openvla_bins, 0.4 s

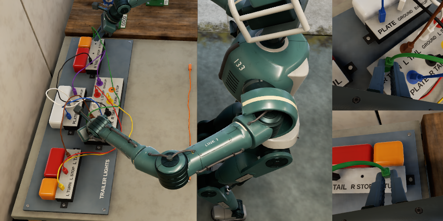R -309 -332 1589, -62 50 61, -11 -82 56, 12. L -284 67 1317, -37 6 93, 80 -50 35, 12. Base. Camera 1214, 0 -57 -83

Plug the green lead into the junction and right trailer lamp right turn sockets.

127 132 132 128 125 130 0 128 132 132 130 127 129 0 128 128 128
